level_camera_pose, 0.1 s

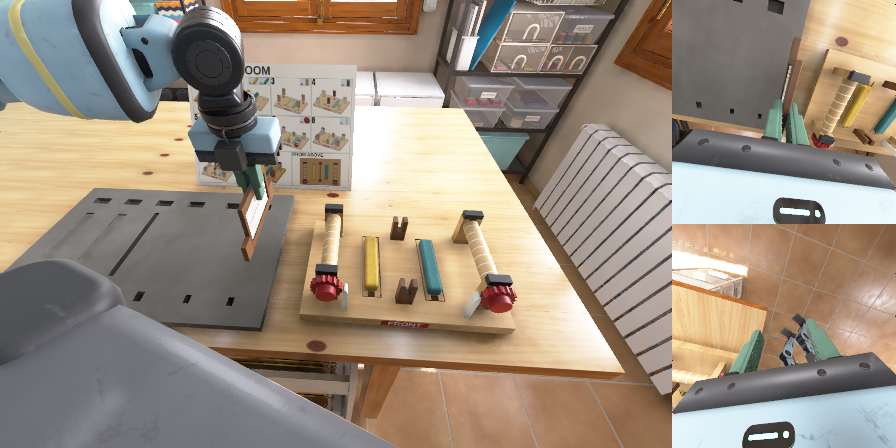R 479 329 112, -1 100 -1, 45 0 -89, 60. L -136 292 370, 0 100 9, 100 1 -7, 7. Base. Head 24 45. Camera 473, 0 71 71, 100 0 0
R620582278499600499545500411060 L466573342500600509600501493007 B500500500 E500500

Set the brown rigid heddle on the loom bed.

L482571341501600509600500493000
